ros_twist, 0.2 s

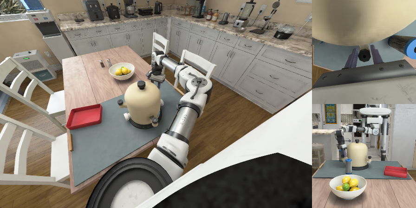R 760 -293 150, -12 16 -98, 79 62 0, 38. Base. Head -27 49. Camera 239 -35 654, 58 -30 -75, -45 -89 0

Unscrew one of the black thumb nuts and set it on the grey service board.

twist: {linear: {x: 0.060, y: -0.075, z: 0.000}, angular: {x: 0.00, y: 0.00, z: 0.00}}
gripper: {position: 0.038}
cmd_vel: {linear: {x: 0.000, y: 0.000}, angular: {z: 0.00}}
head: {pan: 0.00, tilt: 0.00}
